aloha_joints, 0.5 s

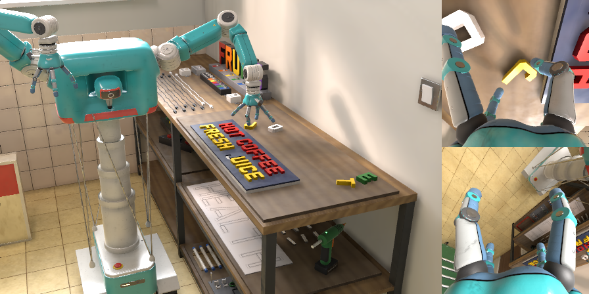R joints 141 70 -111 113 -47 82 147, 359 -217 323, 0 0 -100, 0 100 0, 126, tips 0 -73 123, 72 0 123, 0 72 123, -72 0 123. L joints 57 120 -91 114 -77 53 -45, 247 592 47, 1 0 -100, 68 -73 0, 68, tips 0 41 123, 96 0 109, 0 -41 124, -97 0 108. Torso joints 440. Base. Camera 2191 -264 844, -86 31 -40, 35 94 -2
[1.001, 2.094, -1.596, 1.990, -1.346, 0.919, -0.789, 0.54, 0.000, 0.041, 0.123, 0.096, 0.000, 0.109, 0.000, -0.041, 0.124, -0.097, 0.000, 0.108, 2.461, 1.223, -1.946, 1.979, -0.819, 1.437, 2.570, 1.00, 0.000, -0.073, 0.123, 0.072, 0.000, 0.123, 0.000, 0.072, 0.123, -0.072, 0.000, 0.123, 0.440, 0.000, 0.000, 0.000]

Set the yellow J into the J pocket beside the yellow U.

[0.978, 2.062, -1.620, 1.972, -1.350, 0.865, -0.783, 0.54, 0.000, 0.041, 0.123, 0.096, 0.000, 0.109, 0.000, -0.042, 0.124, -0.096, 0.000, 0.108, 2.461, 1.224, -1.946, 1.980, -0.819, 1.437, 2.570, 1.00, 0.000, -0.073, 0.123, 0.072, 0.000, 0.123, 0.000, 0.072, 0.123, -0.072, 0.000, 0.123, 0.440, 0.000, 0.000, 0.000]
